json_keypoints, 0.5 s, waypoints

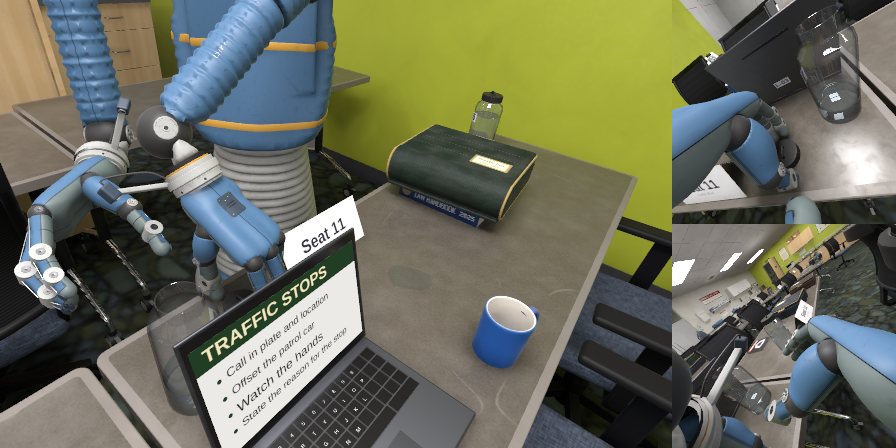R 842 -170 131, 64 65 -42, 71 -70 0, 120, tips 26 1 198, 37 148 200, 7 148 200, -22 149 194. L 820 16 26, 0 0 -100, -50 -87 0, 82, tips 27 -21 198, 42 -128 200, 11 -129 199, -18 -65 107. Camera 1342 104 559, -82 11 -57, 9 99 7
{"right": {"points": [765.1, -247.1, 181.2, 791.6, -120.1, 131.2, 891.5, -218.9, 130.7], "thumb": [26.4, 1.5, 197.8], "index": [36.9, 147.9, 199.9], "middle": [7.1, 147.8, 199.5], "ring": [-21.9, 148.7, 193.7]}, "left": {"points": [819.9, 16.3, 146.2, 794.3, -28.0, 26.3, 845.0, 60.2, 26.1], "thumb": [26.7, -20.9, 198.2], "index": [41.6, -128.4, 199.7], "middle": [10.8, -128.7, 199.4], "ring": [-18.4, -64.6, 106.6]}}

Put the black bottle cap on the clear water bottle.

{"right": {"points": [765.2, -246.9, 181.2, 791.7, -120.0, 131.0, 891.7, -218.8, 130.6], "thumb": [25.8, 1.9, 198.2], "index": [36.9, 148.1, 199.9], "middle": [7.1, 148.0, 199.6], "ring": [-21.9, 148.5, 193.7]}, "left": {"points": [819.6, 16.3, 145.7, 799.5, -19.2, 25.8, 840.0, 51.1, 25.6], "thumb": [26.7, -32.9, 198.2], "index": [41.6, -116.4, 199.7], "middle": [10.8, -116.7, 199.4], "ring": [-18.1, -64.6, 107.1]}}
